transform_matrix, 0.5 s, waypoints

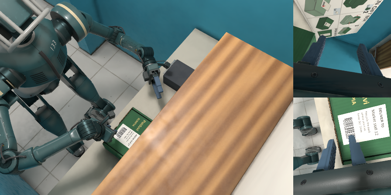R 475 -26 149, -1 42 -91, 100 3 1, 25. L 535 231 165, 82 -56 -11, 14 0 99, 60. Base. Camera 936 -243 1362, -32 31 -89, 78 63 -6
right matrix: -0.033 0.999 -0.007 0.475 0.905 0.033 0.425 -0.026 0.425 0.007 -0.905 0.149; gripper: 0.025
left matrix: 0.555 0.139 0.820 0.535 0.828 0.003 -0.561 0.231 -0.081 0.990 -0.113 0.165; gripper: 0.060
base: 0.000 0.000 0.000

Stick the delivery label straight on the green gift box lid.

right matrix: -0.033 0.999 -0.009 0.436 0.905 0.034 0.424 -0.081 0.424 0.006 -0.906 0.217; gripper: 0.059
left matrix: 0.549 0.140 0.824 0.535 0.833 -0.001 -0.554 0.231 -0.077 0.990 -0.117 0.165
